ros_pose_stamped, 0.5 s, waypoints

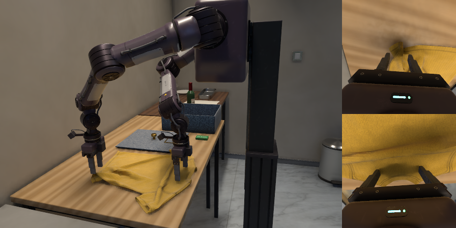R 202 68 804, 0 0 -100, 0 -100 0, 110. L 536 184 838, 0 0 -100, 11 -99 0, 50. Base. Camera -80 1010 1333, 31 -91 -27, -95 -31 -4
right_pose: {position: {x: 0.2017, y: 0.0680, z: 0.8044}, orientation: {x: 1.000, y: 0.000, z: 0.000, w: 0.001}}
right_gripper: {position: 0.1098}
left_pose: {position: {x: 0.5360, y: 0.1836, z: 0.8375}, orientation: {x: 0.999, y: 0.053, z: -0.002, w: 0.001}}
left_gripper: {position: 0.0503}
base: {forward: 0.0000, left: 0.0000, turn_left: 0.000}

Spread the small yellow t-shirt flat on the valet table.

right_pose: {position: {x: 0.2006, y: 0.0684, z: 0.8001}, orientation: {x: 1.000, y: 0.000, z: 0.000, w: 0.001}}
left_pose: {position: {x: 0.5360, y: 0.1824, z: 0.8135}, orientation: {x: 1.000, y: -0.001, z: 0.001, w: 0.004}}
